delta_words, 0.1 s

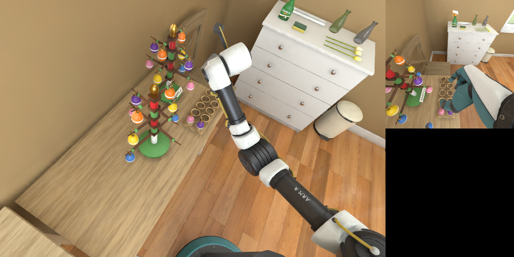R 172 527 600, -40 86 32, 74 9 67, 34, tips 16 13 124, 15 80 125, 7 43 75, -10 40 66, -21 39 60. Base. Camera 904, 14 84 52, 99 -16 0

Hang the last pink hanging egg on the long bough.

R right 1 down 10 ccw 2 open 1t500500500m500500500r500501499l499500499
